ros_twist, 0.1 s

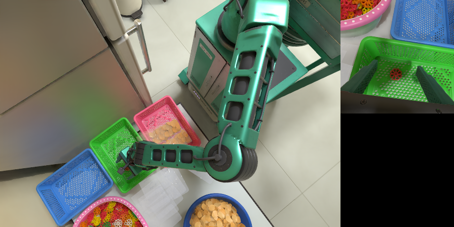R 962 75 91, 55 2 -83, 5 -100 0, 94. Camera 709 133 1088, -11 -15 -98, -81 58 0

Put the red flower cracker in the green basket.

twist: {linear: {x: -0.056, y: 0.038, z: 0.197}, angular: {x: -0.01, y: -0.06, z: 0.31}}
gripper: {position: 0.118}
